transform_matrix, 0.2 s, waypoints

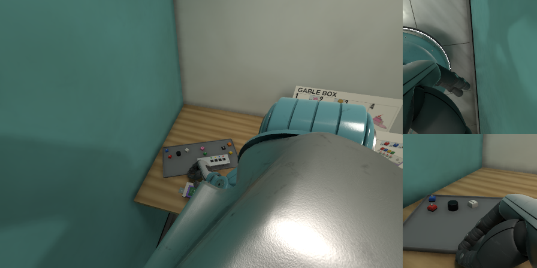R 318 -359 18, 62 25 -74, 46 -89 8, 0, tips 15 40 123, 18 53 125, 6 44 67. L 220 241 -21, 80 -56 -24, 21 -11 97, 96, tips 15 12 123, 21 -106 124, 4 -106 125. Base. Head -58 48. Camera 77 -67 695, 36 -57 -74, -85 -53 0
right matrix: 0.637 0.457 0.621 0.318 0.391 -0.886 0.250 -0.359 0.664 0.084 -0.743 0.018; gripper: 0.000; thumb: 0.015 0.040 0.123; index: 0.018 0.053 0.125; middle: 0.006 0.044 0.067
left matrix: 0.568 0.208 0.796 0.220 0.823 -0.115 -0.557 0.241 -0.024 0.971 -0.236 -0.021; gripper: 0.096; thumb: 0.015 0.012 0.123; index: 0.021 -0.106 0.124; middle: 0.004 -0.106 0.125
base: 0.000 0.000 0.000
head: -1.012 0.836

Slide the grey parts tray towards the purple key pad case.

right matrix: 0.638 0.457 0.620 0.318 0.391 -0.886 0.250 -0.359 0.663 0.082 -0.744 0.017; thumb: 0.015 0.034 0.124; index: 0.017 0.059 0.126; middle: 0.006 0.044 0.070
left matrix: 0.568 0.208 0.796 0.220 0.823 -0.115 -0.557 0.240 -0.024 0.971 -0.236 -0.021
head: -1.009 0.836
